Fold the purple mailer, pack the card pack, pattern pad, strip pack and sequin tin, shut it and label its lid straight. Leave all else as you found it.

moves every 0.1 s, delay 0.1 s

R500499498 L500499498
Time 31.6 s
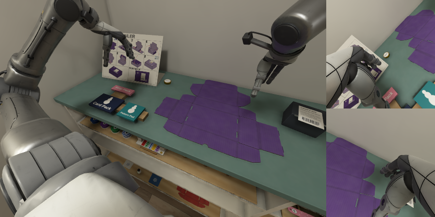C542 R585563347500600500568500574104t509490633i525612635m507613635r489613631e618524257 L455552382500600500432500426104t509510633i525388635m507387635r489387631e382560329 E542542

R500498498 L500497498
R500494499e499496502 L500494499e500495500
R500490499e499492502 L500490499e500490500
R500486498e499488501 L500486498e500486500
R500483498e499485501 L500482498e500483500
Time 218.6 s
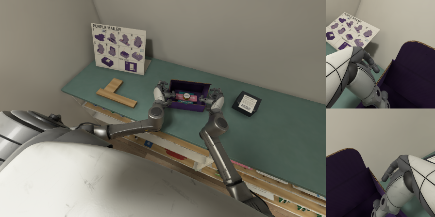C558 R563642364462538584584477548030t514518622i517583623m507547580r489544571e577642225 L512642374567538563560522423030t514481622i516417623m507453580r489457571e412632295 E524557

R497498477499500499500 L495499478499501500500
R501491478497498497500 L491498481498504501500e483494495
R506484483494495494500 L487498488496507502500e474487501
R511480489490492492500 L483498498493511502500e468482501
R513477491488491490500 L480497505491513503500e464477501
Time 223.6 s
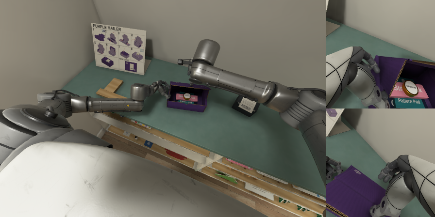C558 R537622371499600496513504599066t512510634i524592636m506593635r489593631e604577293 L512654377579561495502489401029t514481622i518419622m507453580r489457571e394604319 E524557

R499515487506499499500t501519498i500488499m500494499 Li497497503
R499515489508500499500t500498500i500501500m500499500
R500516491509500499500t498489500m500501500e504515490 Lt501497499i496497503
R500518494509500499500t497482501 Lt501494499
R500519496508500499500t497480501 Lt501492498i495497503
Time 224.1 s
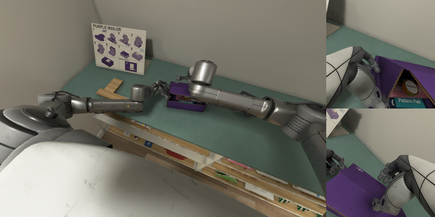C558 R537628366501600510513490599051t514523633i524589636m506590635r489591631e608585288 L512655377579561496502491400035t513487623i519418623m507453580r489457571e395605318 E524557

R501518497507500499500t497479501 Lt502490498i495496503
R502516499t497483500 Lt502490497i494496503
R503514503498500500500 Lt502491497
R504512505494500501500t500498500 Li494496502
R503507504t500502500
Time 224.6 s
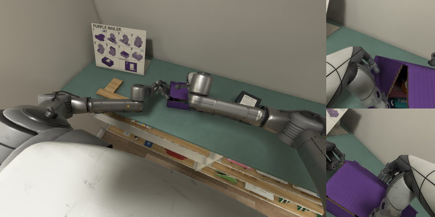C558 R537635367501599513513487598074t510500633i524590636m506591635r489591631e607591285 L512654377579561496502491400031t514482622i517418623m507453580r489457571e394605318 E524557

R502503502499500500500t501505500 Lt501493498
Rt500508501i500496500m500498500r500497500 Lt501493499
Rt500508501m500497500r500494500
Rt500508501i500495500
R503502502503500499500t500507501
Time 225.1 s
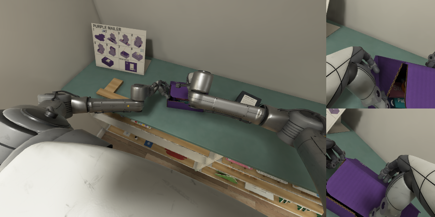C558 R537636367501599511513489599072t511502634i525590636m506591635r489587632e607590285 L512654377579561496502491400029t515481621i516418623m507453580r489457571e395605319 E524557

R504502502505500499500t500507501 Li495496503
R504503502507500499500t500507501 Lt501494500
R503504502509500499500t500507500e502508493 Lt501495500i495495502
R503504502510500499500t499506500e501508493 Li495495502
R503504502510500499500t499504500e500509493 Lt501496500
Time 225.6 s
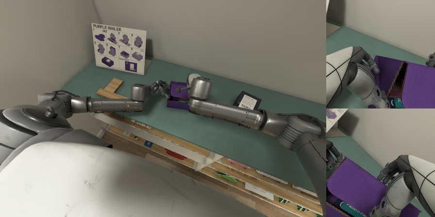C558 R538637368503597523513477596066t511505634i525587636m506588635r489585632e608593283 L512654378579561496502490400027t515479622i516418624m507453580r489457571e395605319 E524557

R503504503509500499500t499504500 Lt501497500i495495502
R503503503507500499500t500504500 Lt500498500
R502502502504501499500t500503500
Rt499503500i500501500
R502501501501500500500t499503500 Lt500499499i495494501
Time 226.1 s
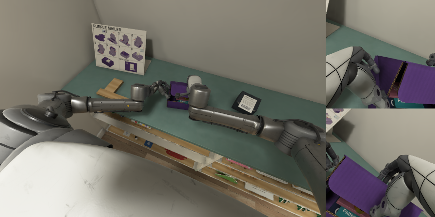C558 R538638369505594534513466593063t512507634i525586636m506588635r489585632e607597280 L512654378579561496502490401027t515479622i516418624m507453580r489457571e395605319 E524557

Rt500507500i500496500m500496500r500499500
Rt500507500r500496500
Rt500507500i500495500m500496500r500495500 Lt500499500
Rt500506500 Lt500500501
Rt500506500 Li495494502
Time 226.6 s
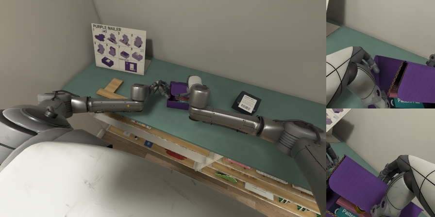C558 R538638369504594535513465593058t512509634i525584636m506584635r489581632e607598280 L512654377579561496502490401028t515480622i516418623m507453580r489457571e395605319 E524557

Rt500506500
Rt500506500 L499507498497503501500t500500499i495493502
R501500502501500500500t500506500 L498507499497510501500t500501499
Rt500509499i500496499m500497499r500497500 L496508500498515501500
Rt500509499 L495508500498517500500t500501500
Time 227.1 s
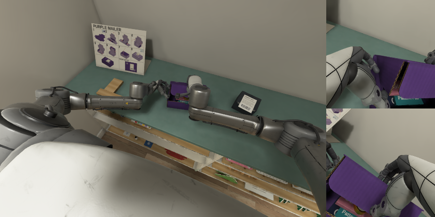C558 R538638370505593535513464593057t512510634i525583636m506583635r489580632e607598280 L511654377578561487492490401029t515480622i516417623m507453580r489457571e394601321 E524557

R501501500502499500500t500509500m500497500r500497500 L495507500497516501500
R501503498503499499500t500507500i500497500 L496507500497514501500i495494503
R500506496505500499500t500507500 L497507499498510501500
R500509495507501499500t500506500i500497500 L497507498
R500509495507500500500t500508500i500495500m500497500
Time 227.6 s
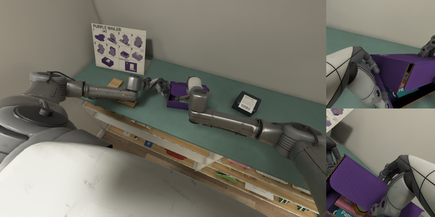C558 R538640369506591541512459590053t512512634i525581635m506581635r489578632e607600278 L510654377573561469468490406029t515481622i516418624m507453580r489457571e394590329 E524557

Rt500508500m500496500 Li495493502
Rt500508499r500498499 L499508498
Rt500508499
Rt500508499i499496499 Li495494502
Rt500507499
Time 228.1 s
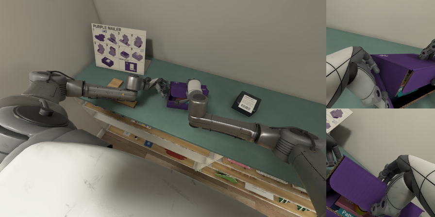C558 R538641368506589545512454588050t512513634i525580636m506580635r489577631e607603275 L509654378573561469468490406030t515481622i516417624m507453580r489457571e394589330 E524557

R501504498502500499500t499507499
R500508495505500499500t499507499 Li495494501
R500511494507500499500t499507500
R500512494508500499500t499506500e498511492
R500513495508500500500t499506500
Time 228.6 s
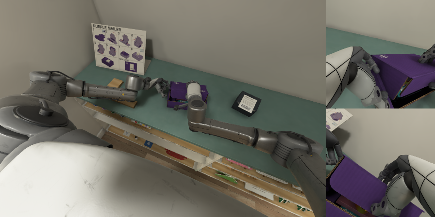C558 R538644367507585553511447584049t513514634i525580635m506580635r489577631e606606273 L509654377573561469468490406030t515481622i516417624m507453580r489457571e394589330 E524557

R500513496508500500500t499506499
R500510497506500499500t499507499m500498499
Rt498507500
Rt498506500
Rt498506500
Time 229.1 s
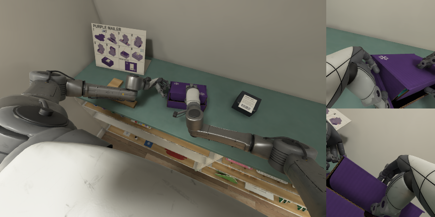C558 R538647366508579561510438578049t513514634i524579635m506579635r489577631e605610269 L509654378573561469468490406030t515481622i516417623m507453580r489457571e394589330 E524557

Rt498506499
R502499500495500501500t499503500i500498500m500499500
R503495500488501502500t500499500i500501500m500501500
R502494500484501502500r500501500e504485512
R501496498482500502500i500501500m500501500r500502500e504482514
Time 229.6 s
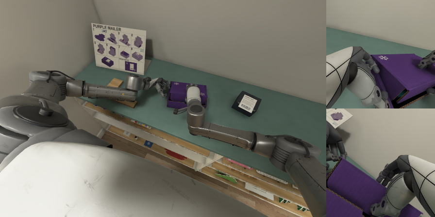C558 R538646365507586551512448585053t512512634i525580635m507580635r489577631e606609270 L509654378573561469468490406030t515481622i516417623m507453580r489457571e394589330 E524557

R500498497482500502500t500501500i500501500m500501500r500502500e503483513
R500500495483500502500i500501500r500502500
R499504494486500502500t499496500i500505500m500504500r500506500
R499510494490500501500t500497500i500508500m500506500r500510500
R500513494494500501500t500499500i500508500m500506500r500509500
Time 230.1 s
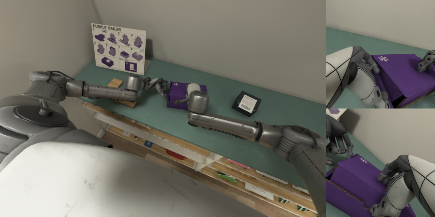C558 R538648362503597524513476596060t512510634i525585635m507587635r489582631e607601276 L509654377573561469468490406030t515481622i516417623m507453580r489457571e394589330 E524557

R500514496t500502500i500504500m500505500
R500513497i500499500
R500511498i500499500
R500509500t500501500i500499500e499501500
R500507500m500500501 Li495495502
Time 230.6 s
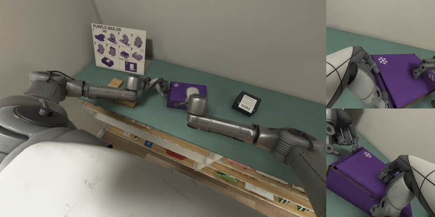C558 R537654360503598521513479597063t512511634i525590635m507592635r489590631e606604275 L509654377573561469468490406030t515481622i516417623m507453580r489457571e394589330 E524557

R501505500
Rm500499501
hold
hold
R500495499m500499501
R500489499m500498501
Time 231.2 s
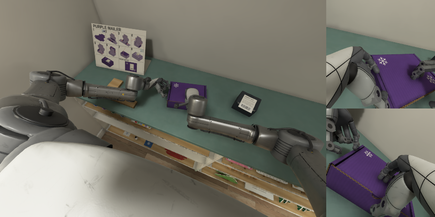C558 R537655360503598521513479597063t512512634i525590635m507591635r489590631e606604275 L509654377573561469468490406030t515481622i516417623m507453580r489457571e394589330 E524557

R500482499
R500480498m500499499
R500486498
hold
hold
